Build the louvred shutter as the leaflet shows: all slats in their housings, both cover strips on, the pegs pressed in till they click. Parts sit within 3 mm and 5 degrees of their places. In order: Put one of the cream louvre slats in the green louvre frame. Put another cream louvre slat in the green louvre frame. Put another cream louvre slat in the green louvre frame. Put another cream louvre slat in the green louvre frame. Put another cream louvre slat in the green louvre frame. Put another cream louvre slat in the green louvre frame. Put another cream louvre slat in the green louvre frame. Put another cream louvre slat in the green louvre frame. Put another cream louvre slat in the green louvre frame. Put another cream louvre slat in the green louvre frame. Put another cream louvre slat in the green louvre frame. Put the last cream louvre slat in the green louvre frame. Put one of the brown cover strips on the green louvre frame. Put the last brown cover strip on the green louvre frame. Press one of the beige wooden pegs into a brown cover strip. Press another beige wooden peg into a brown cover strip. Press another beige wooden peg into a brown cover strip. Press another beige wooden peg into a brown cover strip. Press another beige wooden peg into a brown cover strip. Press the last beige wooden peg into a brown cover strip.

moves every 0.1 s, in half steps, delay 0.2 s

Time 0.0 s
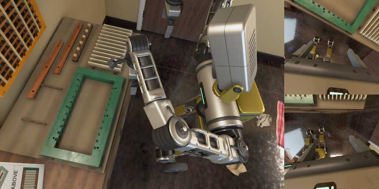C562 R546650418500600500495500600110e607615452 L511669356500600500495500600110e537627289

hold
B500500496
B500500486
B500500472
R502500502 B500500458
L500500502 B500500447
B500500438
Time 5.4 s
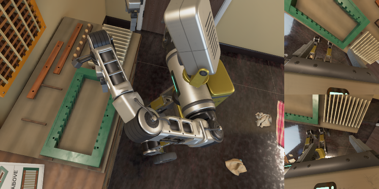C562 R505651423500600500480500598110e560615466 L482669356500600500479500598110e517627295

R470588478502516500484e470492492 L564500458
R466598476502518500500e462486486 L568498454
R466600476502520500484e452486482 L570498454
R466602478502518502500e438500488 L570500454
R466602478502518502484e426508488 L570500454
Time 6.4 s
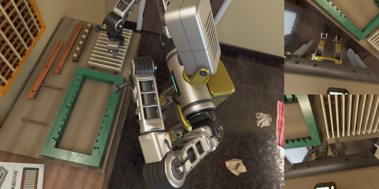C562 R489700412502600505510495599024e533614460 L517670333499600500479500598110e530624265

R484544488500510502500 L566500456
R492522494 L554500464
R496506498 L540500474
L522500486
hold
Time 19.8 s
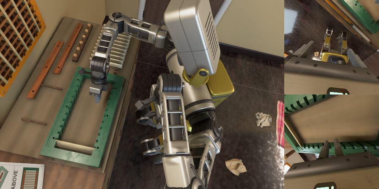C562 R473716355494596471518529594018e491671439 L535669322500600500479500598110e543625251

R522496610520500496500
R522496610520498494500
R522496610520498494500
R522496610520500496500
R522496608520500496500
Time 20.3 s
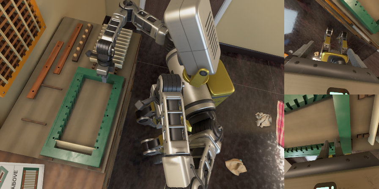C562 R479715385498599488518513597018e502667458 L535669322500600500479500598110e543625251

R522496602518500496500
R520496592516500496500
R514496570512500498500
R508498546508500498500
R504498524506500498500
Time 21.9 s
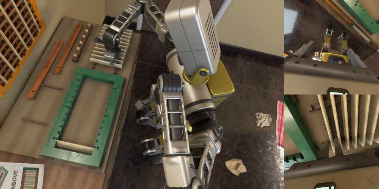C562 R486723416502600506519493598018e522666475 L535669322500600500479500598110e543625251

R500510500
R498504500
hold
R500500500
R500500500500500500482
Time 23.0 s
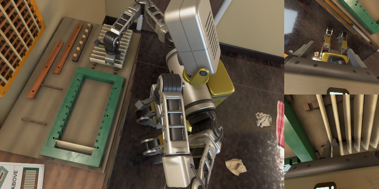C562 R486727417502600506519494598007e522668475 L535669322500600500479500598110e543625251

R496432478496500502500e484480492
R490426454492500502500e468478484
R484450424486500504500
R478482400482500504500
R476498388480500506500
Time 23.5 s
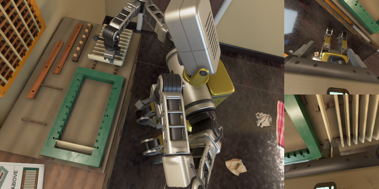C562 R485714411500600503519497598007e519664473 L535669322500600500479500598110e543625251

R476502384478500506500
R476502386478500506500
R476504386478502506500e450504444
R476504386478502508500e454504440
R476502386478500508500
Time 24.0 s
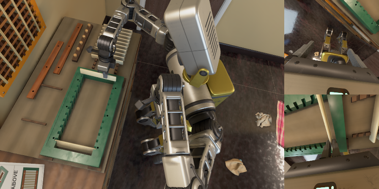C562 R479712383496599486519515597007e503666459 L535669322500600500479500598110e543625251

R476500386476500508500
R476502386476500506500
R474502386478500506500
R474502386478502508500
R476500388478502508500
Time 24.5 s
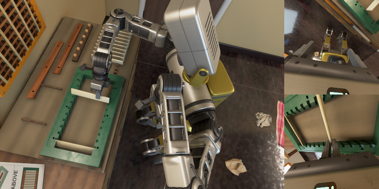C562 R472712352491594466518535592007e491669441 L535669322500600500479500598110e543625251

R476502390478500508500
R476506394480500506500
R478512404482502506500
R484520432488502504500
R490524462494500504500
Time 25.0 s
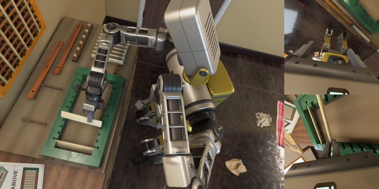C562 R466713322486585450516552584007e486674420 L535669322500600500479500598110e543625251

R494516484
hold
hold
hold
hold
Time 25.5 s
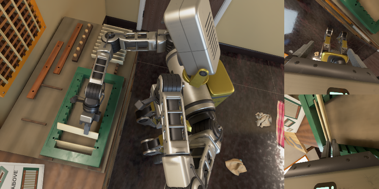C562 R464717312483582445515557581007e485677413 L535669322500600500479500598110e543625251

R498508496
R496514490
R496516488502500500500
R498512490
R504506494
R510502496
R508502498498498496500
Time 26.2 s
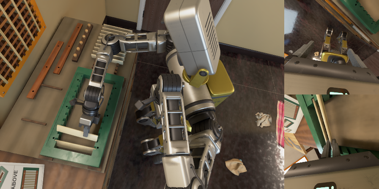C562 R463720310483582446515556581007e485678410 L535669322500600500479500598110e543625251

R502504498498496494500
R500504496498494492500
R498506494500496494500
R496514490
R496522486
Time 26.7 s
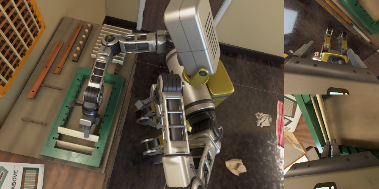C562 R464721309488582444515557581007e486679410 L535669322500600500479500598110e543625251

R494526484
R494524484
R496520486
R498514492
hold
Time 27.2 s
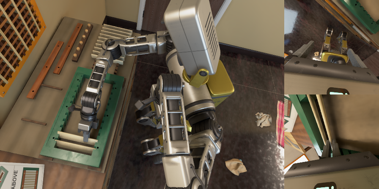C562 R463726305489583445516556581007e486682406 L535669322500600500479500598110e543625251

R500502500
hold
hold
R500502500500500500511
hold
hold
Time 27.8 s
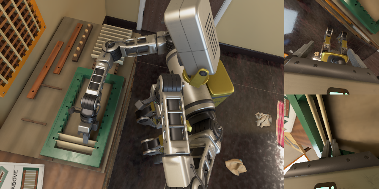C562 R463728304489582444516557581009e487682404 L535669322500600500479500598110e543625251

hold
R500490506
R504472518
R506456540502500500500
R512450562506500498500
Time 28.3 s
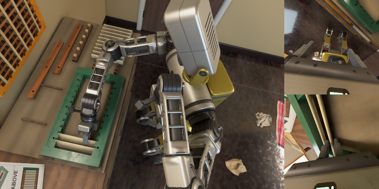C562 R463726305489582444516557581018e487682405 L535669322500600500479500598110e543625251

R516460582510500498500
R520480598514498498500
R522494606518498496500
R522498608518500494500
R522498608518500494500
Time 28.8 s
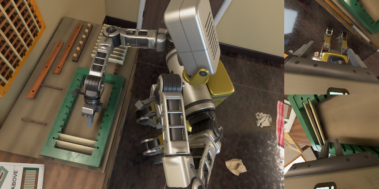C562 R467717325490587451516550585018e486676421 L535669322500600500479500598110e543625251

R522498608520500496500
R522496608520500496500
R522498608520500496500e530474570
R522498608518500496500e536476570
R522498608518500496500
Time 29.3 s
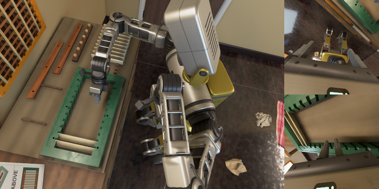C562 R473716354493594466518534592018e491672441 L535669322500600500479500598110e543625251

R522496610520500494500
R522496610520498494500
R522496608520498496500
R522496608520500496500
R522496608520500496500
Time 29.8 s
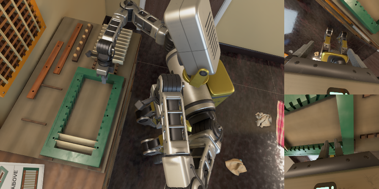C562 R479715383497598482518518597018e503667459 L535669322500600500479500598110e543625251

R522496610518500496500
R522496606518500496500
R520496598518500496500
R516496580516500496500
R512496558510500496500
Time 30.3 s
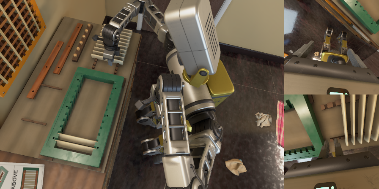C562 R485714412499600499519501598018e520665473 L535669322500600500479500598110e543625251

R506498534506500498500
R502500514
hold
hold
R500500500
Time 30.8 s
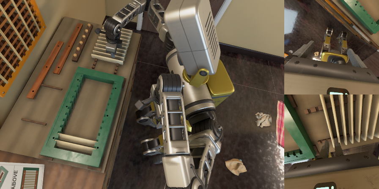C562 R487713423501600506519494598018e528664478 L535669322500600500479500598110e543625251

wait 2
R500516500
R500532502
R502544504
R502550502
R502544502
R500532502
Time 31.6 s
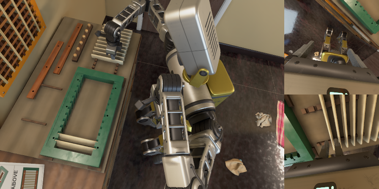C562 R487719423501600506519494598018e529665478 L535669322500600500479500598110e543625251

R500518502
R500510500
hold
hold
R500500500500500500482
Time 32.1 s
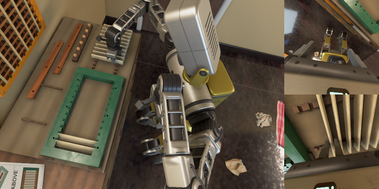C562 R487727423501600506519494598018e529666478 L535669322500600500479500598110e543625251

hold
hold
hold
R500496500
R500476498
R498452494
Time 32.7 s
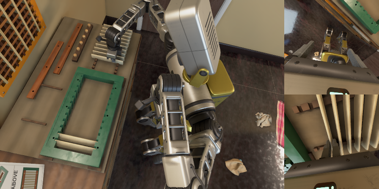C562 R487727423501600506519494598007e529666478 L535669322500600500479500598110e543625251

R496432478496500502500
R492426456492500502500e468486486
R484450426488500502500e446490474
R478482400482500504500e434496464
R476500388480502506500e432502456
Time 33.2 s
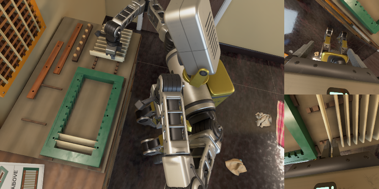C562 R486714418500600503519497598007e526664477 L535669322500600500479500598110e543625251

R476502386478502506500
R476502386478500506500
R476502386478500506500
R476504386478500508500
R476504386476502508500
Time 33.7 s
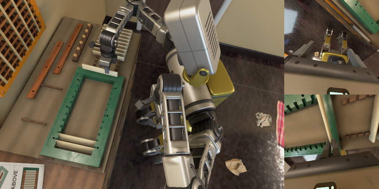C562 R480712390496599486519515597007e508665464 L535669322500600500479500598110e543625251

R476502388476502508500
R476502388478500506500e458508436
R474502386478500506500
R474500386478500508500
R476502388478502508500
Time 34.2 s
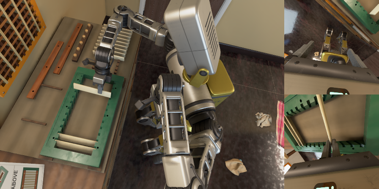C562 R474712360490594467518535592007e495668448 L535669322500600500479500598110e543625251

R476502390478502506500
R476508394478500506500
R478512404482500506500
R486520432488500504500
R490522460
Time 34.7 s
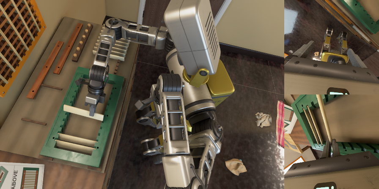C562 R467713330485585450516552584007e487673428 L535669322500600500479500598110e543625251

R494518484
hold
hold
hold
hold
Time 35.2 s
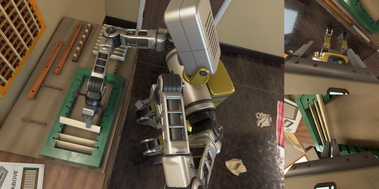C562 R465717319484582445515557581007e486677420 L535669322500600500479500598110e543625251

R498508496
R498514492
R498516490
R500512490
R506508494
R510504496
